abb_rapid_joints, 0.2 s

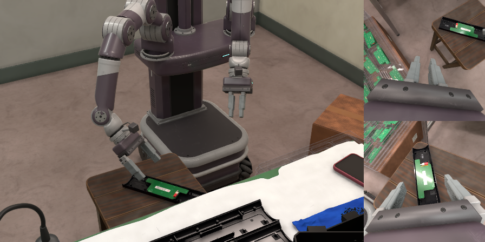R joints 50 47 34 71 69 49 36, 471 -436 514, 59 40 -70, 58 -81 2, 94. L joints -34 39 0 119 -4 -17 172, 472 -98 609, 50 -37 -78, -70 -71 -12, 24. Torso joints 374. Camera 1667 -945 1547, -74 39 -55, 48 88 -2
T_ROB_R: MoveAbsJ [50.3,47.4,33.8,70.8,69.2,49.5,36.4], vmax, fine, tool0;
T_ROB_R: g_MoveTo 94.0;
T_ROB_L: MoveAbsJ [-34.3,39.2,-0.4,119.0,-4.2,-16.7,171.8], vmax, fine, tool0;
T_ROB_L: g_MoveTo 23.9;
Set_torso [373.7];

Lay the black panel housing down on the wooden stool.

T_ROB_R: MoveAbsJ [52.0,45.1,33.1,72.6,66.6,50.9,37.7], vmax, fine, tool0;
